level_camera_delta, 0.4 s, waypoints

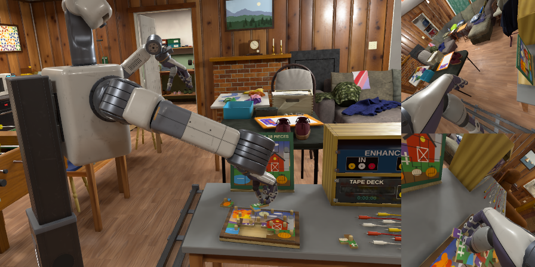R 201 543 1100, 1 100 0, 100 -1 8, 3, tips 15 37 124, 24 55 126, 6 55 125, -10 42 58, -22 41 53. L -106 164 1527, 0 100 0, -82 0 -58, 96, tips 15 12 123, 21 -106 124, 4 -106 125, -13 -107 122, -28 -104 102. Base. Camera 611, -1 25 97, 100 6 0

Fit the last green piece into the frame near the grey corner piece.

R470500430500542500497t500506498i499496499m500497499r500500500l500500500 L500500500 B500500500
